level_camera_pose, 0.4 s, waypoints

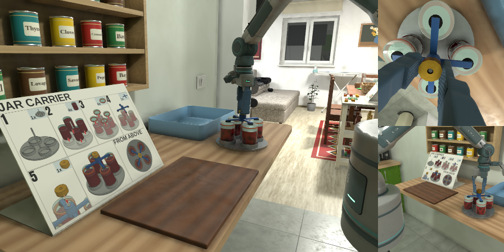R 215 224 1128, 0 100 0, -12 0 99, 31. Base. Camera 361, 0 25 97, 100 0 0
R554556532500600500488500599031 B500500500

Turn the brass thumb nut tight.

R554556532500600499501501600019
